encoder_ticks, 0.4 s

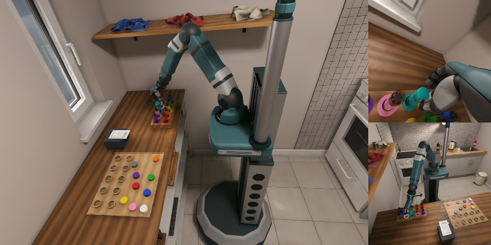R joints 36 34 111 -2 1, 529 -325 134, 1 1 -100, 79 -61 1, 40, tips 15 19 125, 22 74 125, 4 74 125. Torso joints 727. Base. Camera 118 817 870, 16 -76 -62, -99 -13 -10
2462,2436,3310,2020,2063,40,15,19,125,22,74,125,4,74,125,727,0,0,2048

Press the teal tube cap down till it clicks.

2460,2434,3310,2023,2047,25,15,29,125,22,66,125,4,65,125,727,0,0,2048
